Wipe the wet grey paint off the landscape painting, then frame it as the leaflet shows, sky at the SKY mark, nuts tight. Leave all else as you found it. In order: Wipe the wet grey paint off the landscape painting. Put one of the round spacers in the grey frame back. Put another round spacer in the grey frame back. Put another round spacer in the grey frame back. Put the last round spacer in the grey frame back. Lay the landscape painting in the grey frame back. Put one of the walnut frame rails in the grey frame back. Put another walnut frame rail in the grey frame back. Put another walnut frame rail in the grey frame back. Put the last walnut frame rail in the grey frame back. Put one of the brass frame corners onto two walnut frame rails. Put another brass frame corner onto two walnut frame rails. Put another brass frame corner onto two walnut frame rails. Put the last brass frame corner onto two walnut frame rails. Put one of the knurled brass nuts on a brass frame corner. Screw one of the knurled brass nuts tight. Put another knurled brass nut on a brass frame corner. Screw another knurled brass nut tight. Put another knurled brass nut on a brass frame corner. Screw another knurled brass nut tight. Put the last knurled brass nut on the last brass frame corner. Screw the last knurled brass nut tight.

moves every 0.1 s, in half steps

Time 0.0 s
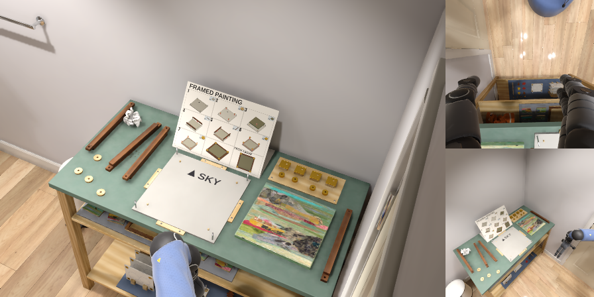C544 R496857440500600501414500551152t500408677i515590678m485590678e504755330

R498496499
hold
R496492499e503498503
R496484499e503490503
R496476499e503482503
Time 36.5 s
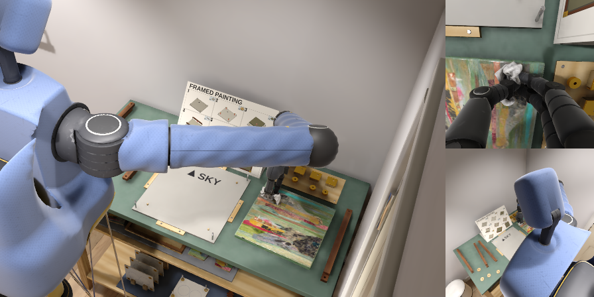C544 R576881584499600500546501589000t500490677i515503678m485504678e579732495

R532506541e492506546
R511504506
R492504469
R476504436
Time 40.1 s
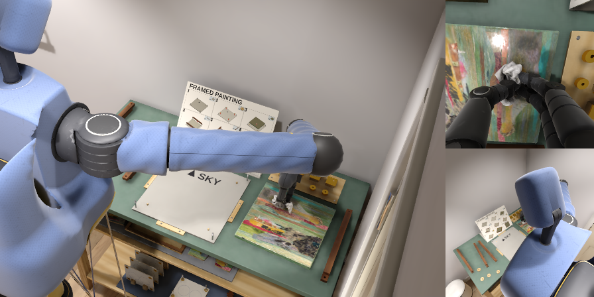C544 R588881574499600500546500589000t500490677i515503678m485504678e581731486

R537504556
R528504542
R506504506
R485504469
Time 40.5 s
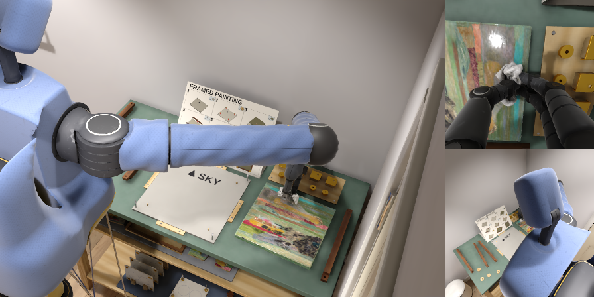C544 R593881582500600500546500589000t500490677i515503678m485504678e580732494

R471504439
R461504425e506500443
R458504421e504496442
R459504424
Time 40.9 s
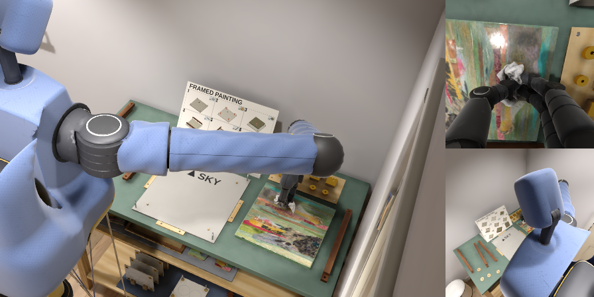C544 R587881570500600500546499589000t500490677i515503678m485504678e581730481

R466504435
R470502447
R482488466
R495472483
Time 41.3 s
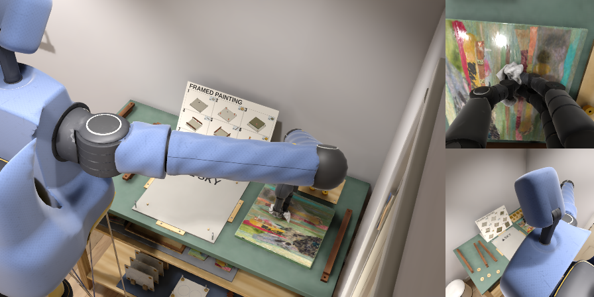C544 R582880559500600500546500589000t500490677i515503678m485504679e581730471

R513460488
R524462479
R535472472
R538482471e500492483
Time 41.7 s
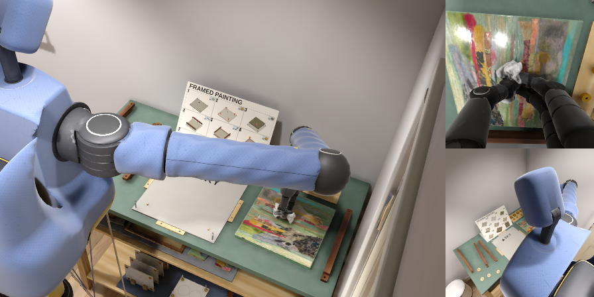C544 R587874555500600500546500589000t500490677i515503678m485504679e581728464

R534490476
R528494480
R526498482
R526498480
